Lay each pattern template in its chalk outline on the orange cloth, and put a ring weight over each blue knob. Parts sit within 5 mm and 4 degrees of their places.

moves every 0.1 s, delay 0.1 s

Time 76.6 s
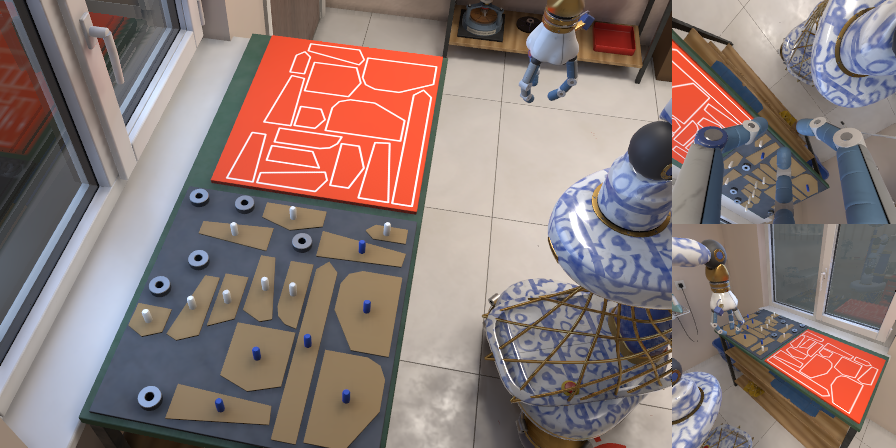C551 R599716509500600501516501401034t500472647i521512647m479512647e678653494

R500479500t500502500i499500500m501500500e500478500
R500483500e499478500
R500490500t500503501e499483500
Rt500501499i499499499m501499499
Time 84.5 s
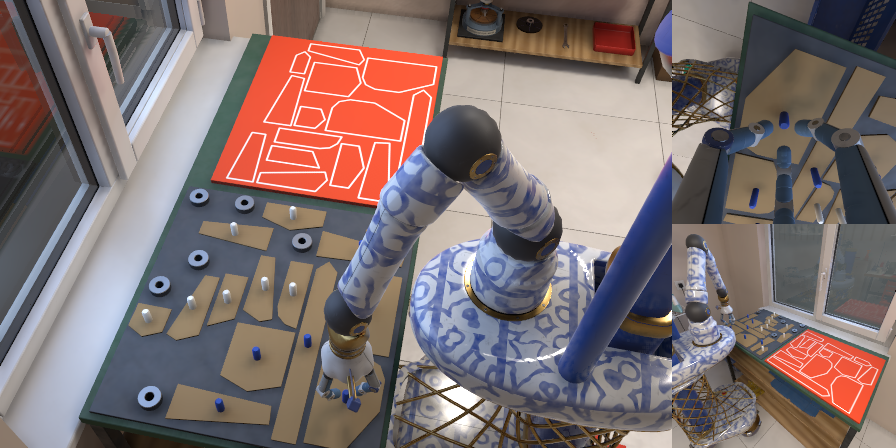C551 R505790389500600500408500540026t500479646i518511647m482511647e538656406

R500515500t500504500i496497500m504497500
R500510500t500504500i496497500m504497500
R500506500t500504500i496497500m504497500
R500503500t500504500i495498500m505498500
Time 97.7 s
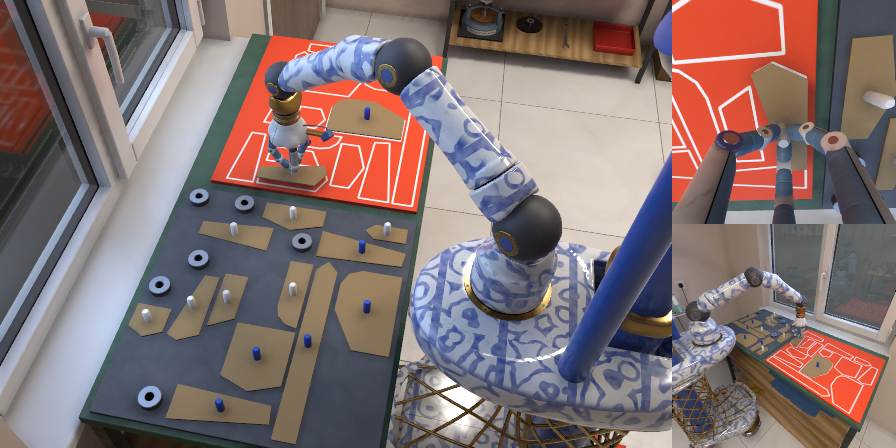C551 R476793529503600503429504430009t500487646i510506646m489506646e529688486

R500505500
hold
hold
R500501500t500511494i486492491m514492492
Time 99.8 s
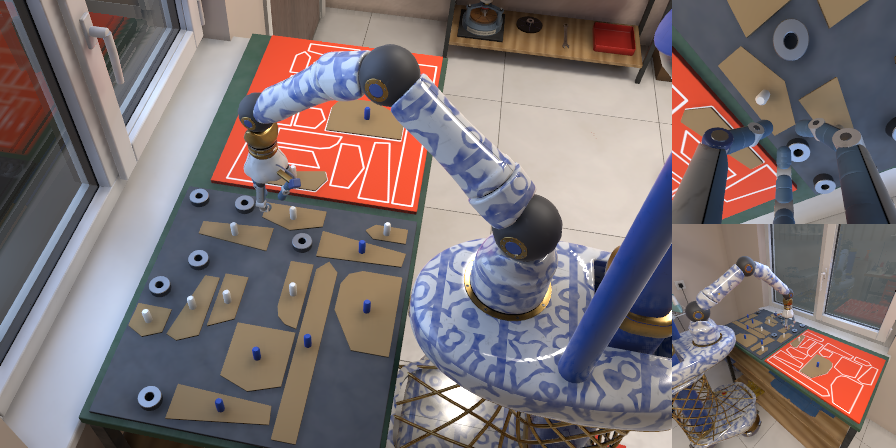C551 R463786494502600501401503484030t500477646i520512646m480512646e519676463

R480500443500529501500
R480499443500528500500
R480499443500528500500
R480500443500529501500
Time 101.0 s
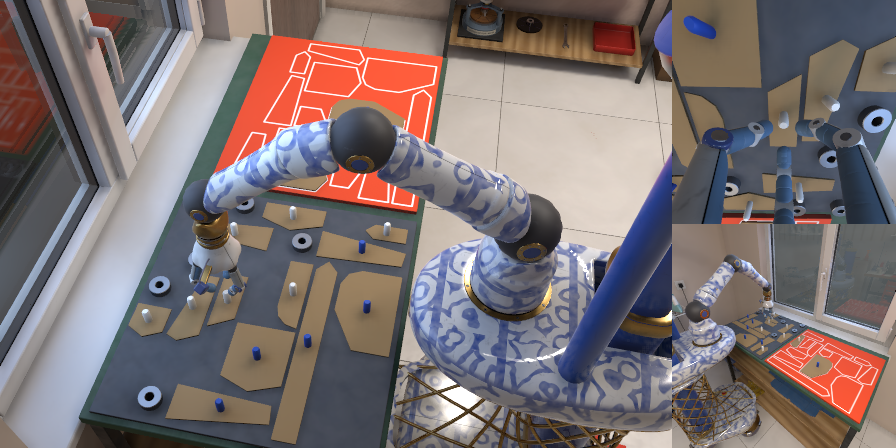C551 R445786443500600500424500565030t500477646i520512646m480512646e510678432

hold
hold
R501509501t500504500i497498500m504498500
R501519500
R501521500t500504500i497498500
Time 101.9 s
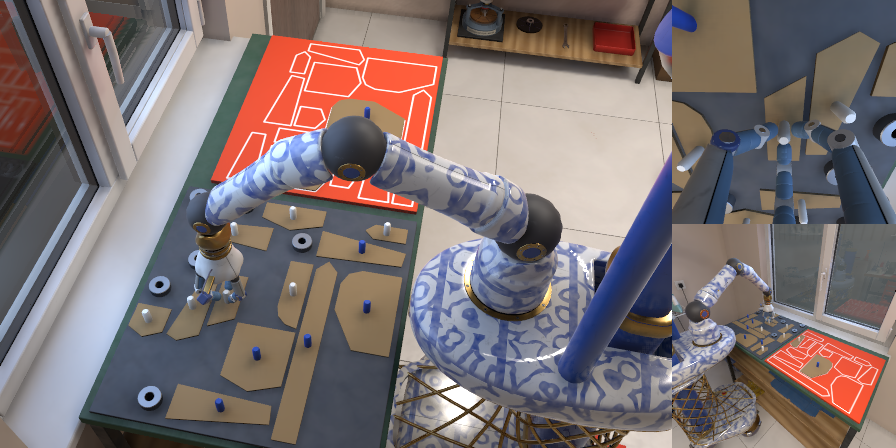C551 R445795444500600500424500565016t500484646i515509646m486508646e507682433

Rt500504500i496498500m504498500
R500500500t500505500i496498500m504497500
Rt500502498i497498498m503498498
R500498500t500508495i489494493m511493493
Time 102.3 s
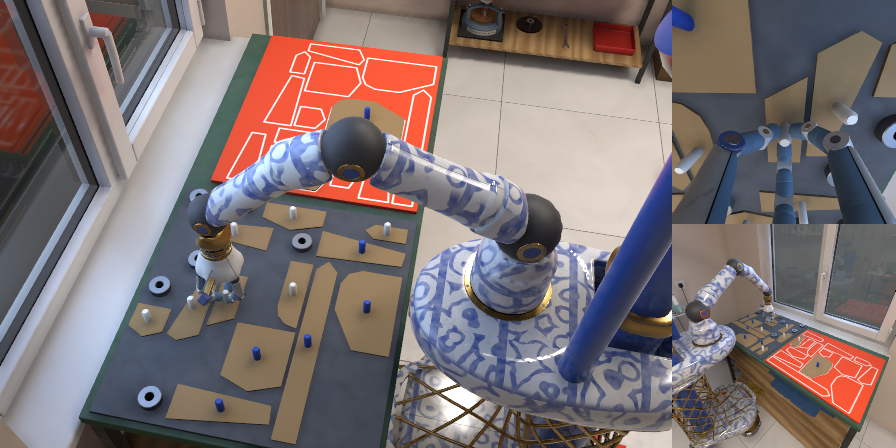C551 R445795444500600500424500565012t500487647i513508647m488507647e507683433

R500490500t500514492i483490488m518489488
R500480501500499500500t500515492i481489488m519489487
R502473504500498500500
R503472511500495500500i482490489
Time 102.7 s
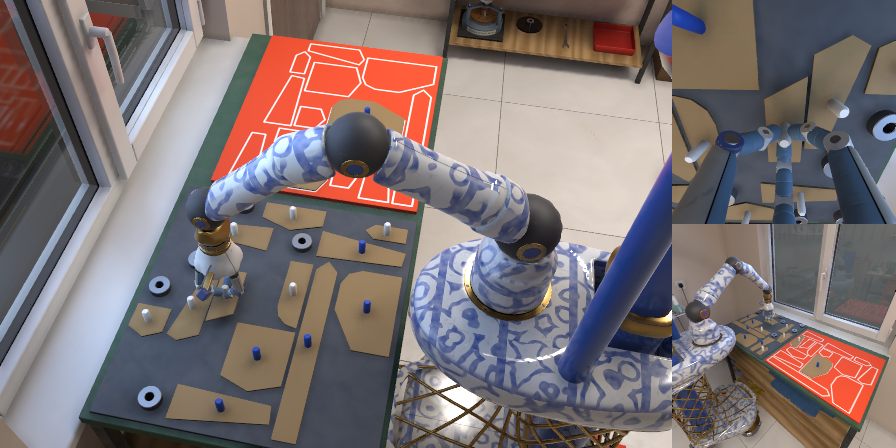C551 R445788444500600500423500564009t500488646i511507645m490506646e510679433

R507479523500490500500
R510487536499485500500
R514495548499479499500
R517498557500475499500
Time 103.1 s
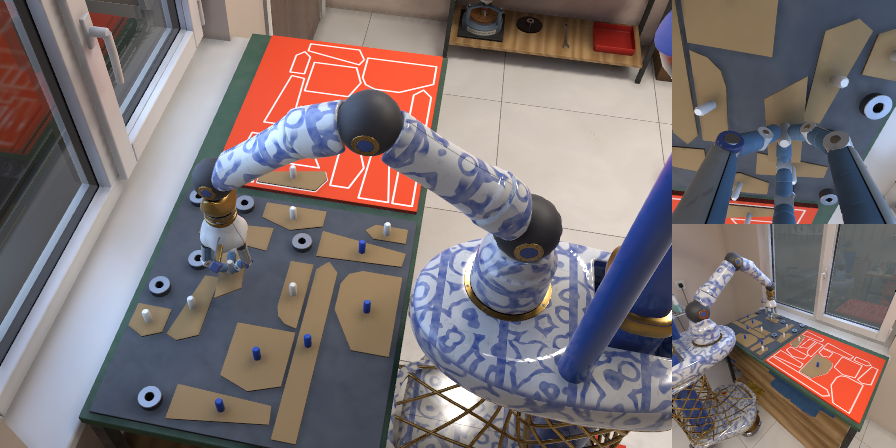C551 R449782458500600500411500546009t500488646i511507645m490506646e514674442

R518500561500473500500
R518500562500473501500
R519500561500473500500
R519500560500473500500
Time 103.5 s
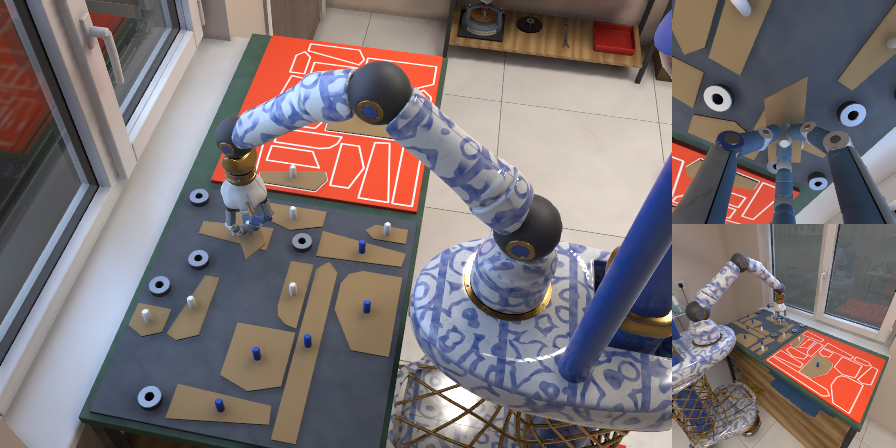C551 R456782481500600500401500513009t500488646i511507645m490506646e517674454

R518500560500473500500
R518500561500473500500
R518500562500473501500
R518500562500473501500
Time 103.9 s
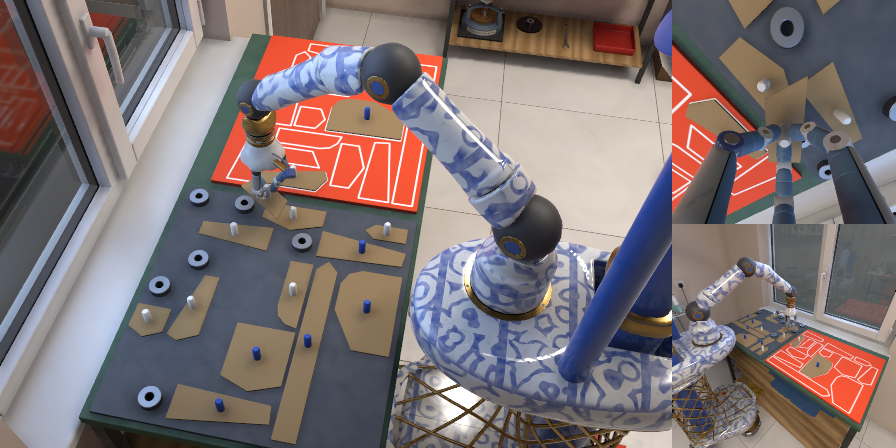C551 R465782510500600499405500469009t500488646i511507645m490506646e524679474

R518499560501474501500
R518499559501474500500
R517499556501475500500
R514500549500478501500
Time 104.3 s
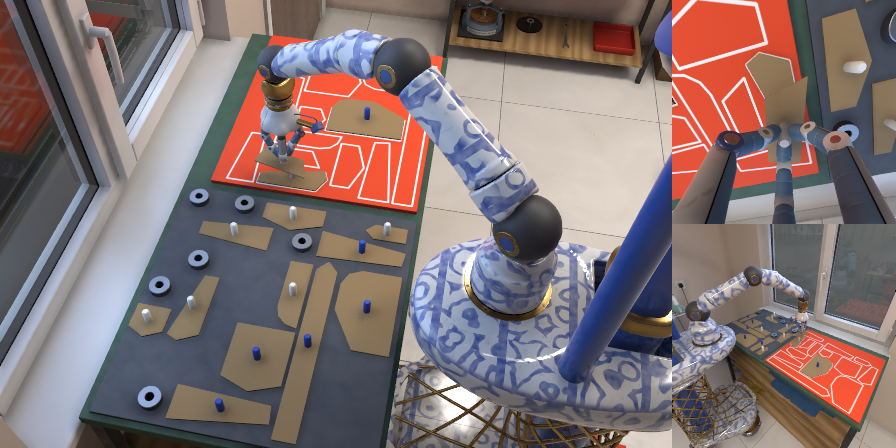C551 R473782535501600500423500436009t500488646i511507645m490506646e530689487

R510500536500484501500
R507500524501489500500
R503500512i483489489
hold
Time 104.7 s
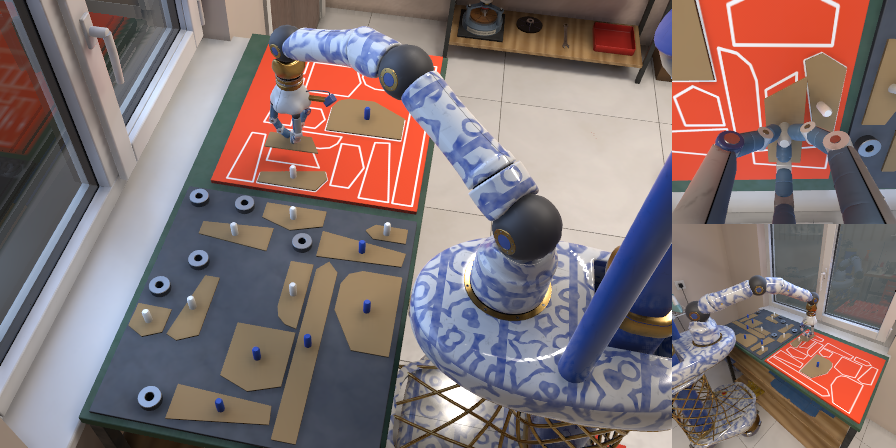C551 R476782547500600500435500424009t500488646i512507645m490506646e532696493

R500500500
hold
R500501499
R499510500502501500500
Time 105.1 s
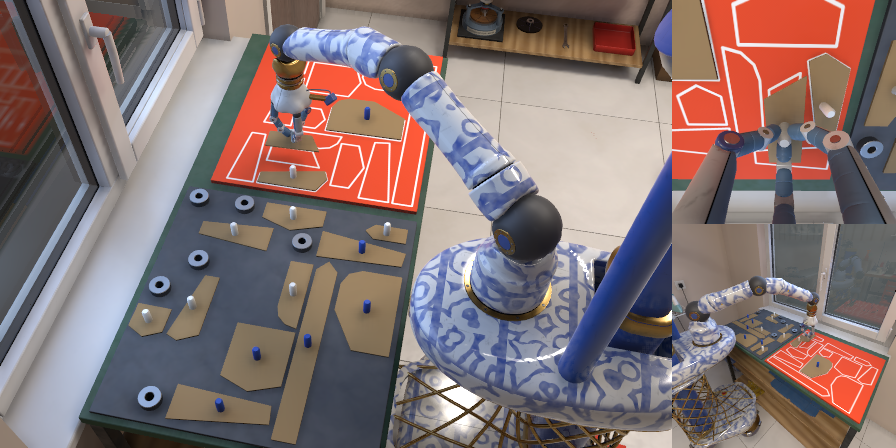C551 R476782547500600500435500424009t500488646i512506645m490506646e532696493

R499520500503502500500
R500525500
R501523500
R500517501
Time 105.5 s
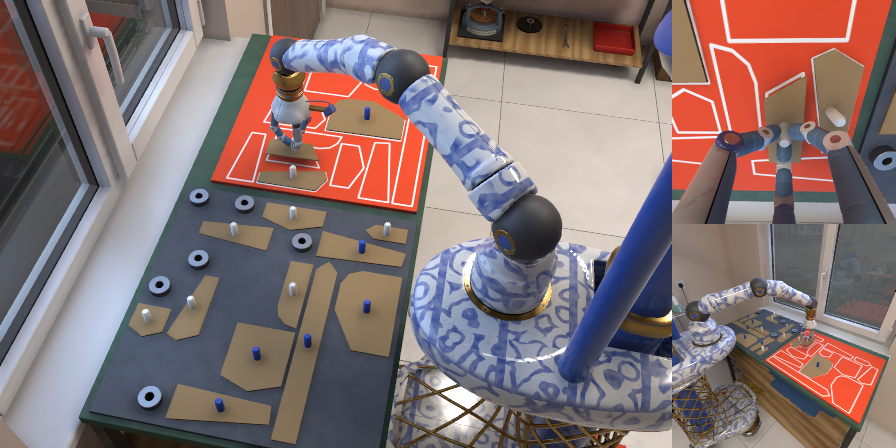C551 R476791547500600503434502425009t500488646i512506645m490506646e530700493

R500511500
hold
hold
hold
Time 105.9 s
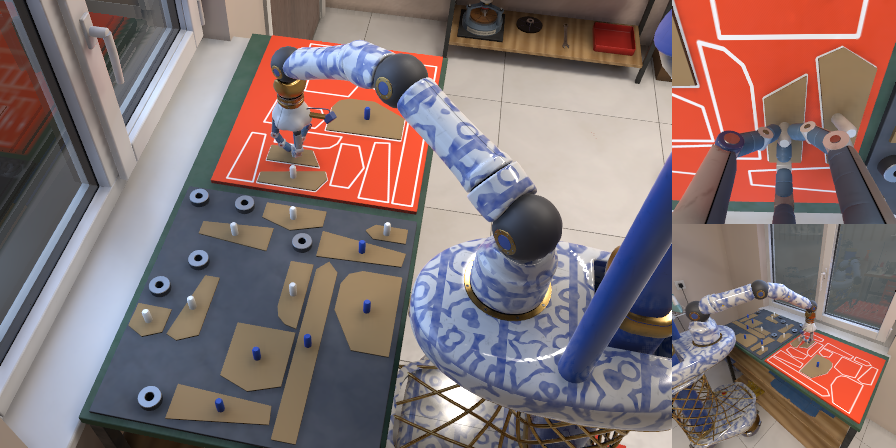C551 R476794547500600503434502425009t500488646i512506645m490506646e530701494

hold
R500501500t500511494i487492492m514492491
R500502500t500504499i495497498m505497498
Rt500499500i501500500m499500500
Rt500499500i501501500m499501500
Rt500498500i501501500m499501500
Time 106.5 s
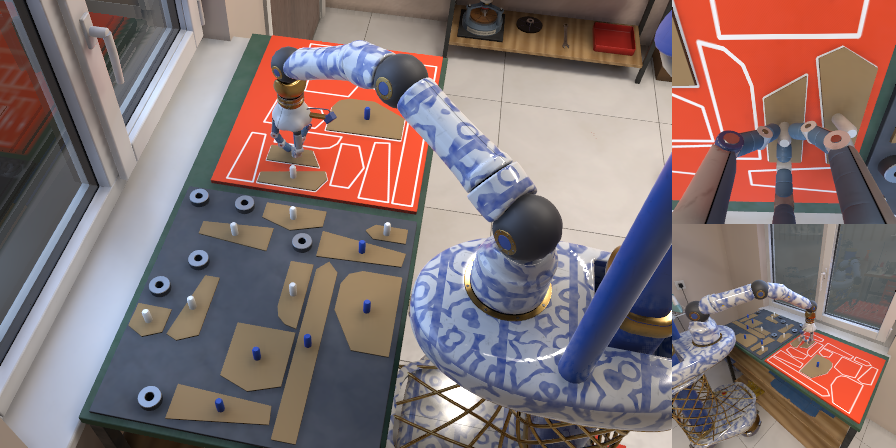C551 R476795547500600503434502425013t500486646i513507646m488507646e530701494

R500499500t500498500i502501500m498501500
R500492500t500494500i505503500m494503500
R499486500t500493500i506504500m493504500
R497482496500502500500t500494500i504503500
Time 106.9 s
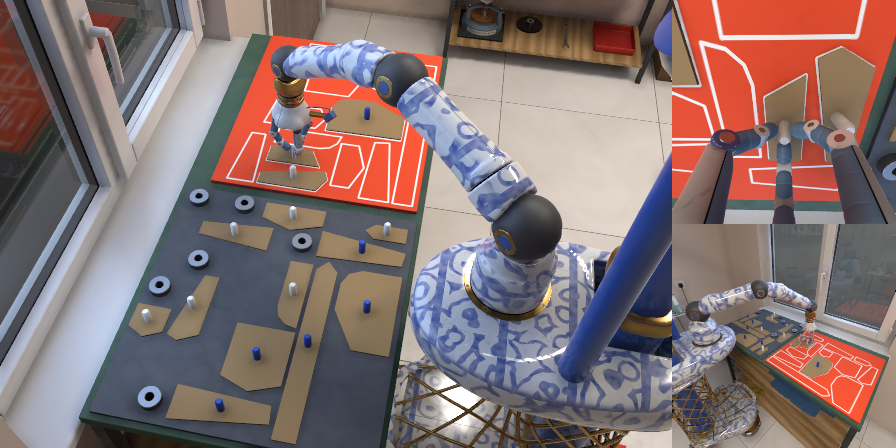C551 R476793547500600503434502425020t500482646i516509646m485509646e530701493

R494482489499505500500
R487487477499511500500
R479492465498517500500
R470496452497522500500i501500500
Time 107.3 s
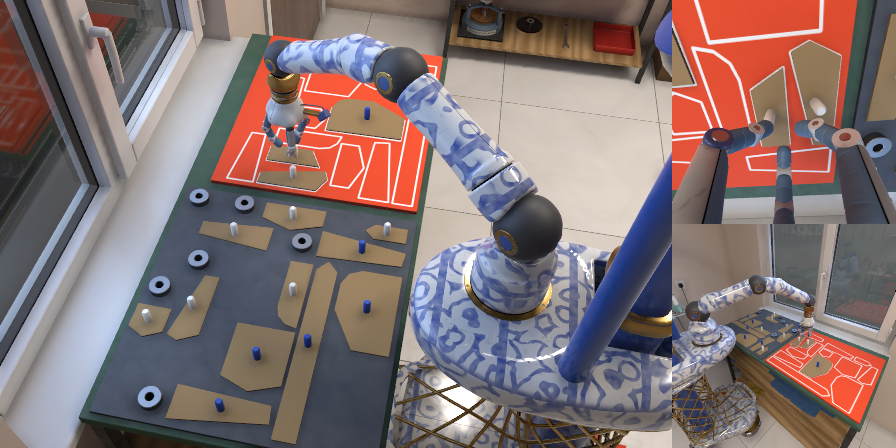C551 R470786538500600502423501436029t500477646i519511646m481511646e528694488

R466499444497526500500
R464500441497529500500
R464500439497530500500
R465500440497529501500
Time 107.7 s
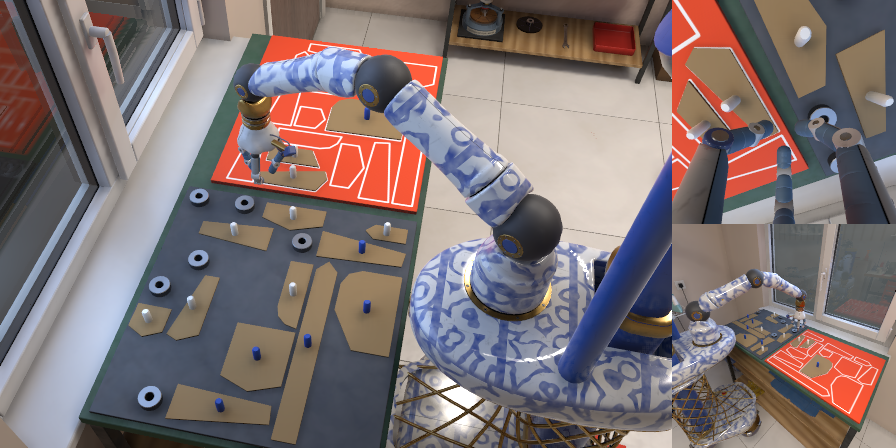C551 R455786513499600498404499472029t500477646i520511646m481511646e519691476

R464499440497528501500
R464499440497529502500
R464500440497529502500
R465500441497529502500
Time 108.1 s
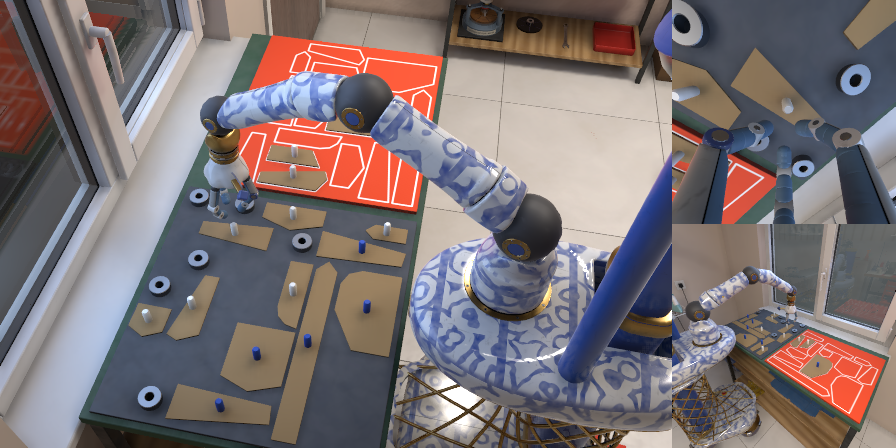C551 R440786488495600495401496514029t500477646i520511646m481511646e511690463

R464500440498529502500
R464499439498529503500
R464500439499529503500
R464500440499529503500
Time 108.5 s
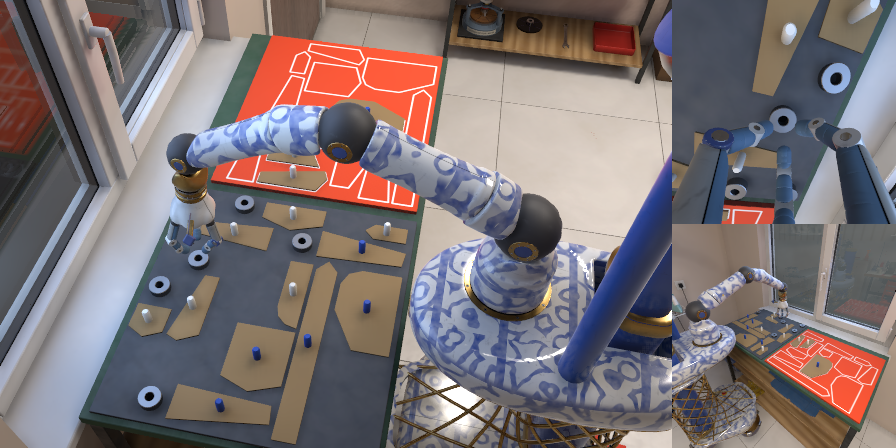C551 R424786462490599496416494554029t500477646i520511646m481511646e504694447

R465500441499528504500
R468500445500526504500
R472500452500523503500
R478500463500518502500
